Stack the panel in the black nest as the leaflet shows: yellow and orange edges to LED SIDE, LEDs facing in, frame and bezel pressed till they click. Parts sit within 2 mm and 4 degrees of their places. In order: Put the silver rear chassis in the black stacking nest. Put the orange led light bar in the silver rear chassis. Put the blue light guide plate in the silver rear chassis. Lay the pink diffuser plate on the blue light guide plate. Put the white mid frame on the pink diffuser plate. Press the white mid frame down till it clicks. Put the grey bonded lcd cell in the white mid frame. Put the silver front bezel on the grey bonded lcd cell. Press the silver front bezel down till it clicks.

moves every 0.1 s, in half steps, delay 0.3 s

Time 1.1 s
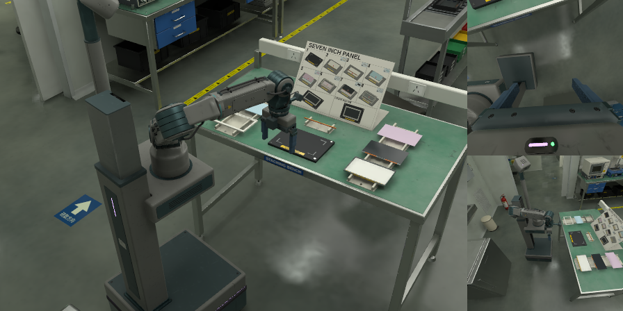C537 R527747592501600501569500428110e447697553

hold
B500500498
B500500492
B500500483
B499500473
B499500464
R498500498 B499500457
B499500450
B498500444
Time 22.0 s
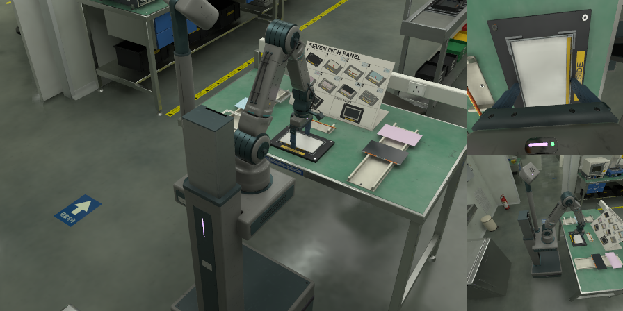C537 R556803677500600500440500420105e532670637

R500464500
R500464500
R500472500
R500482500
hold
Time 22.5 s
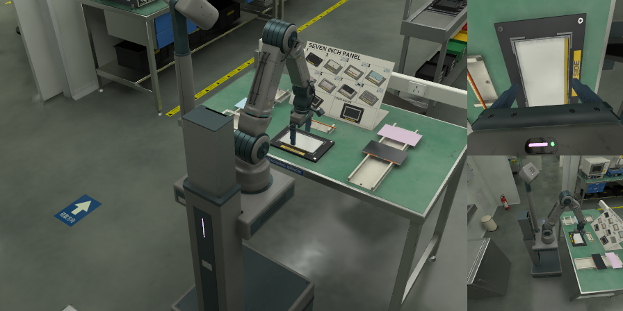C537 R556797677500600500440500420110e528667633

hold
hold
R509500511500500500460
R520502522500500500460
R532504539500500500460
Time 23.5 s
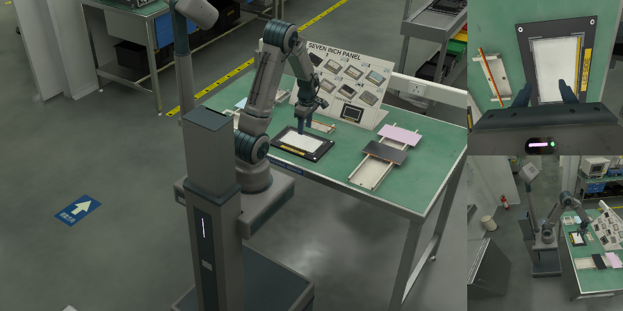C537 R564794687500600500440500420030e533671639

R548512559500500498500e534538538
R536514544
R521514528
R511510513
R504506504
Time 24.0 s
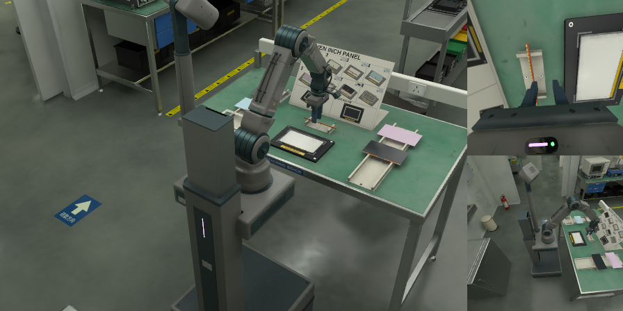C537 R578796706500600500440500420030e542681650

hold
R500500500
hold
R500500500
R500508502
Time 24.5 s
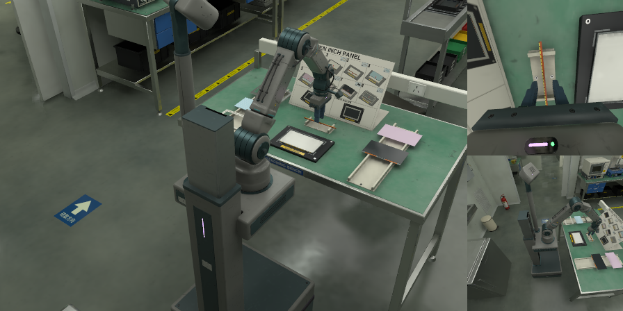C537 R580797709500600500440500420030e543683652

R502516504
R502518504
R500516502
R500510500
R500504498
hold
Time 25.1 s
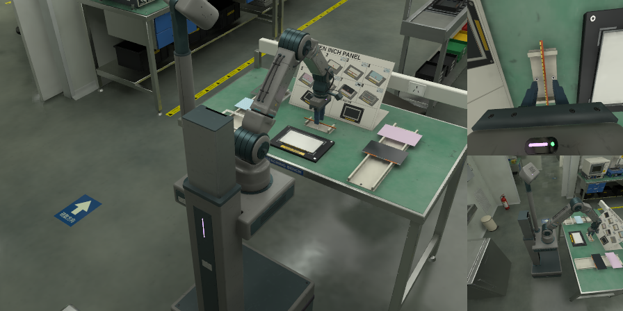C537 R580801709500600500440500420030e544685653

R500500500
hold
hold
R500500500500500500476
hold
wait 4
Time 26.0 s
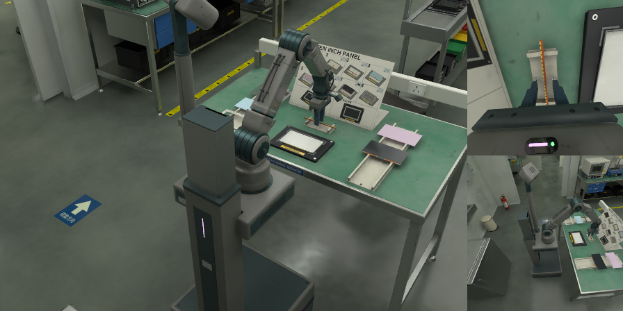C537 R580801709500600500440500420030e545685654

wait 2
R495490493
R489480487
R479470474
R468468459
R457470443
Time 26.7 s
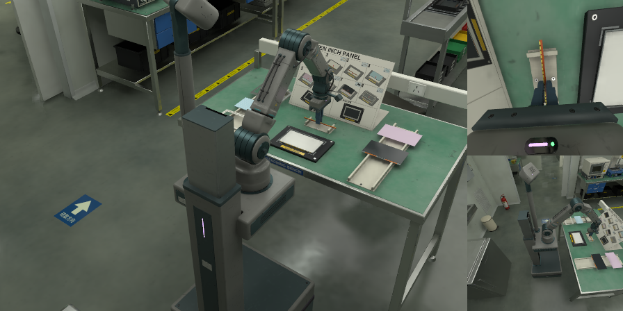C537 R579800709500600500440500420005e543683652

R448476433
R443484428
R441490426
R441498426500500502500
R441504426
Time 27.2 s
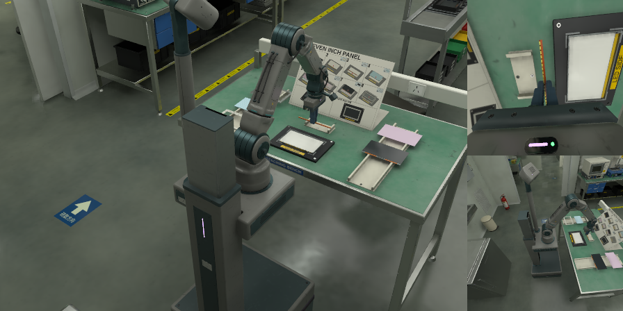C537 R569793695501600500440501420005e534672640

R443512430
R448518436
R459522450
R472524463
R484520478
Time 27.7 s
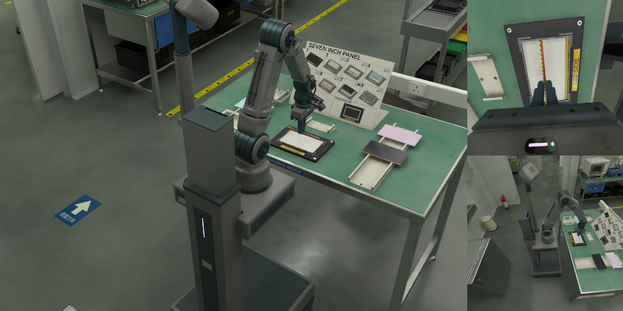C537 R554794675500600501440501420005e525666630

R493514489
hold
R500502500
R500500500
hold
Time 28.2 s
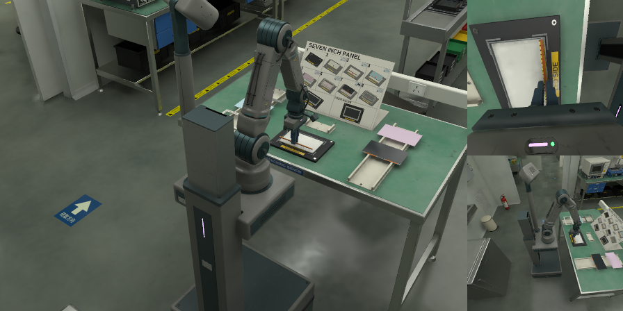C537 R549799668500600500440500420005e525665630

R500500500
R500504500
R500510500
R500510500
R500508500
hold
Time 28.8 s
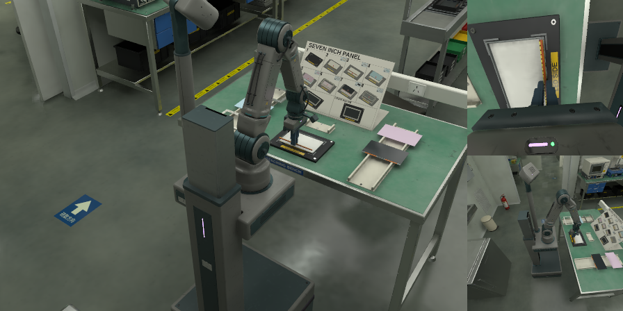C537 R549800668500600500440500420005e525666631

R500502498
hold
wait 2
R500500500500500500513
hold
hold
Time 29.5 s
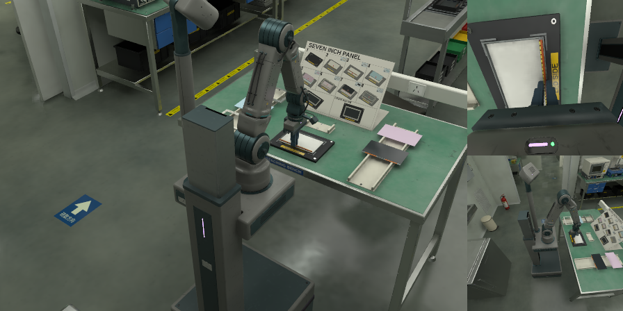C537 R549802668500600500440500420005e526666632

hold
R500504500
R500508500
R498508498
R496504496
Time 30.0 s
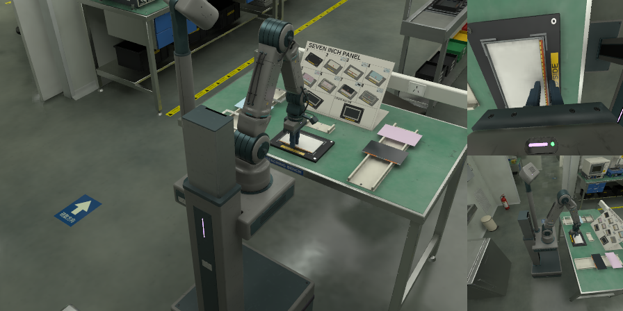C537 R549802668500600500440500420018e526667632

R495500493
R497500494
R496500496
hold
R500496500
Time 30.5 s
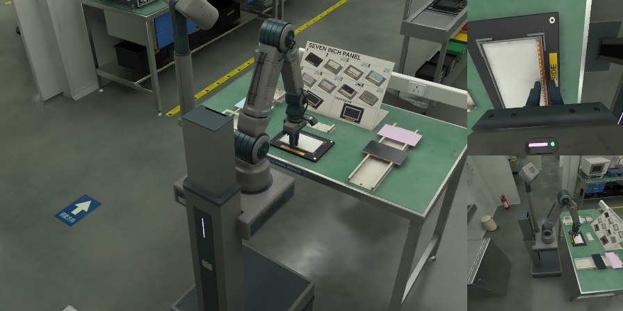C537 R548803667500600500440500420018e526667632

R502494502
R504484502
R502470502
R502460502
R500462502
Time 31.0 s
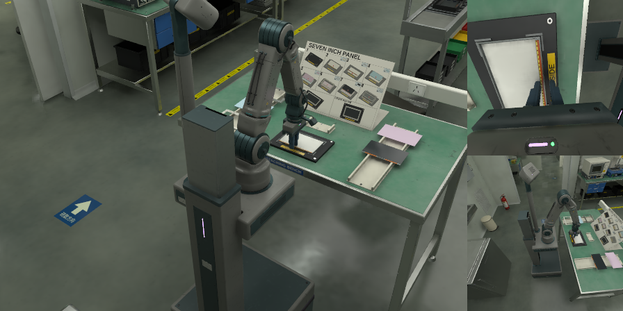C537 R548802667500600500440500420018e525666631

R500474502
R500488500
hold
hold
hold
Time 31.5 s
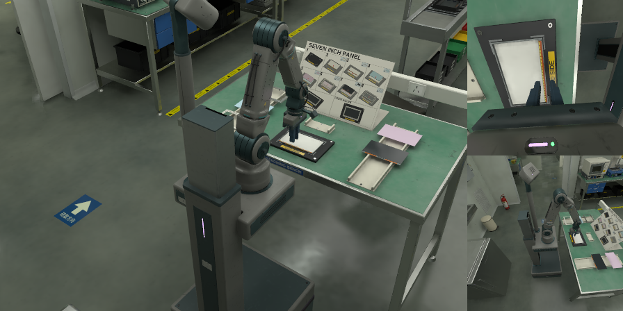C537 R549794667500600500440500420018e520663625

R495500514500500500540
R487502529500500500540
R479502550500500500540
R471502565500500500540e507510531
R463502585500500500540
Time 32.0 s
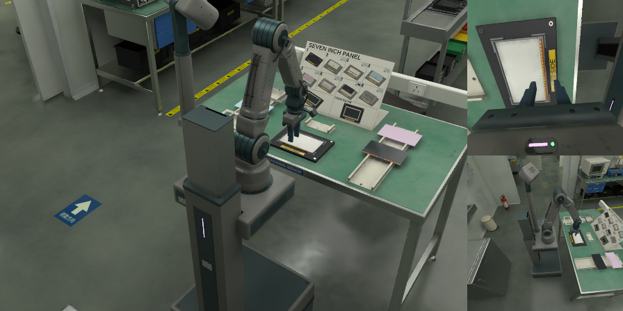C537 R547794670500600500440500420058e521664626

R456502596500500500540
R453502604500500500535
R454500602
R454500602
R454500602
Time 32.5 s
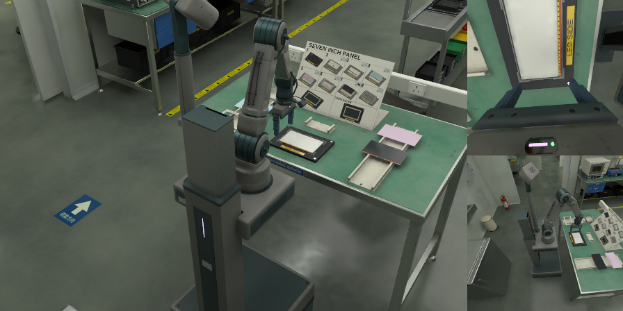C537 R536794692500600500440500420105e521668639

R453502604
R454502602
R454504602500498498500e490540561
R454504602
R456506598
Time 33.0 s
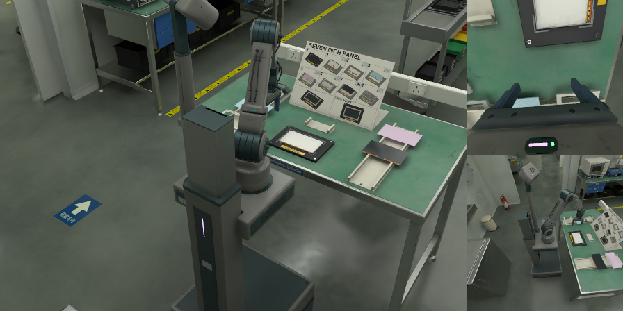C537 R523794719500600499440499420105e518676655

R459508592502500500500
R466512575
R474512556
R484510535
R492508519
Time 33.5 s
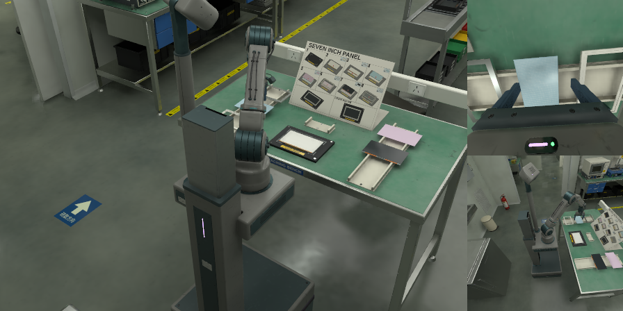C537 R511796743500600499440500420105e513688671

R497504508
hold
R500500500
hold
hold
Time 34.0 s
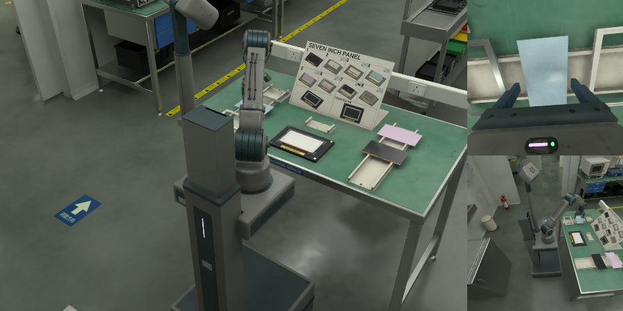C537 R508798748500600500440500420105e512692674

R500506498
R500514496
R500516496
R500514498
R500508498
R500506500
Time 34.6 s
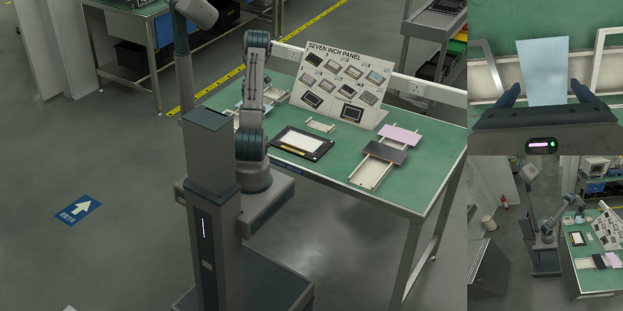C537 R508800748500600500440500420105e512693675

hold
R500500500
hold
hold
R500500500500500500486
hold
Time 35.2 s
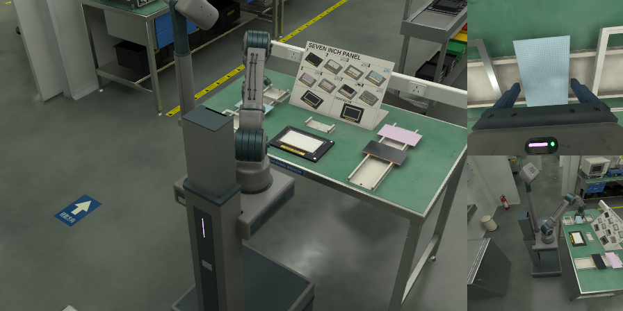C537 R508801748500600500440500420105e512693675

hold
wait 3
R507490491500500500497
R514480479
R524472462
R533472447
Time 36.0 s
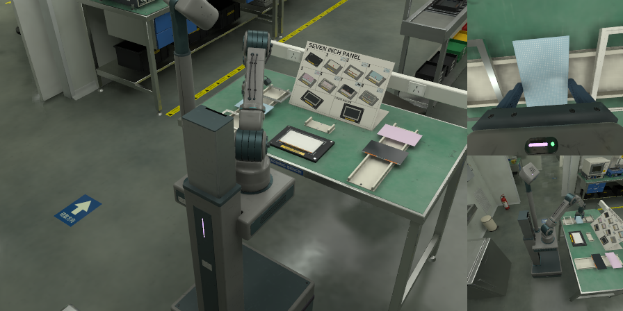C537 R508801748500600500440500420093e512693675

R547474428
R555478415
R558482407e528454437
R558488407
R560492407
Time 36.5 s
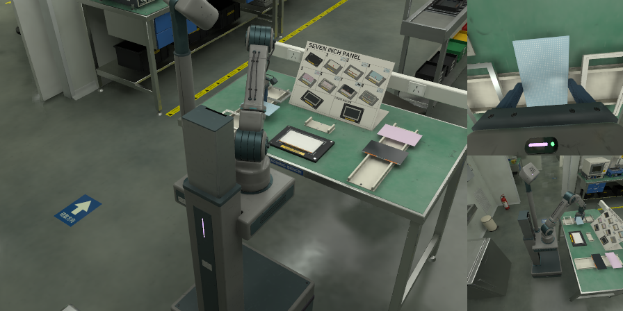C537 R518795734500600500440500420093e516682663

R559494409
R559498409
R560502407
R558506407
R557508409500500502500
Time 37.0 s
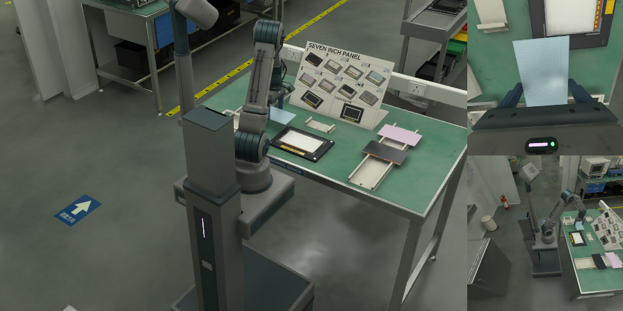C537 R534793710500600500440501420093e522672647

R555512413
R552516419
R541522434
R531522451
R519518472
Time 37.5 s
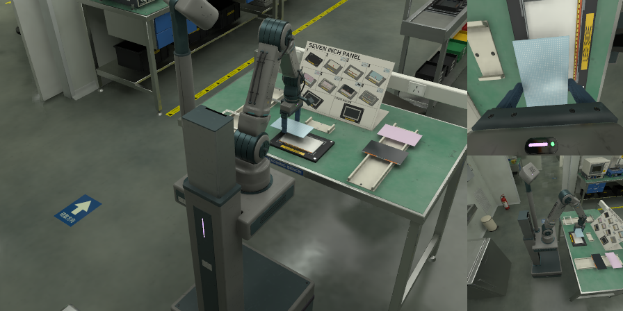C537 R550795687500600501440500420093e527668636

R510512485
hold
hold
R500500500
hold
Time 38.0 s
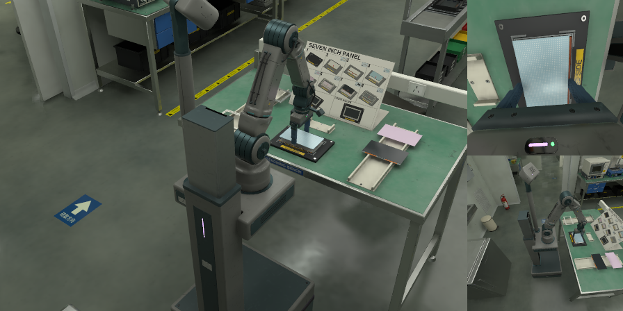C537 R557800678500600500440500420093e530669635

hold
R500502500
R500506500
R500508500
R500506500
hold
R500502500
